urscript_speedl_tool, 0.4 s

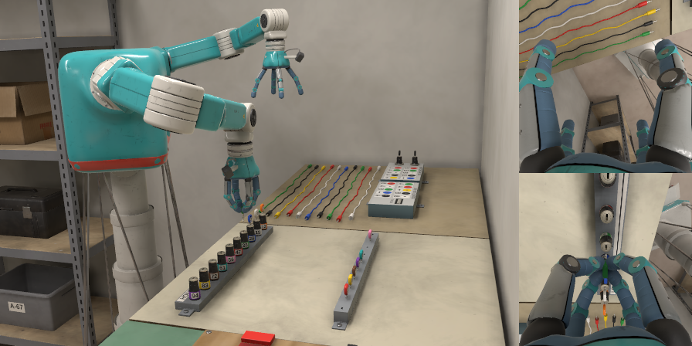R -58 381 1263, -1 100 -1, -46 0 89, 6, tips 0 -10 122, 9 0 122, 0 10 122, -10 0 122. L 47 157 1712, 0 100 0, 13 0 -99, 126, tips 0 73 123, 73 0 123, 0 -73 123, -73 0 123. Base. Camera 498, -1 23 97, 100 5 0

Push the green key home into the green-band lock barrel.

speedl(in_tool([0.000, 0.001, 0.047, 0.00, 0.00, 0.00]), a=5) # right
rq_move(255) # right
set_thumb([0.000, 0.000, 0.000]) # right
set_index([0.000, 0.000, 0.000]) # right
set_middle([0.000, 0.000, 0.000]) # right
set_ring([0.000, 0.000, 0.000]) # right
speedl(in_tool([0.000, 0.000, 0.000, 0.00, 0.00, 0.00]), a=5) # left
rq_move(0) # left
set_thumb([0.000, 0.000, 0.000]) # left
set_index([0.000, 0.000, 0.000]) # left
set_middle([0.000, 0.000, 0.000]) # left
set_ring([0.000, 0.000, 0.000]) # left
set_base([0.000, 0.000, 0.000])
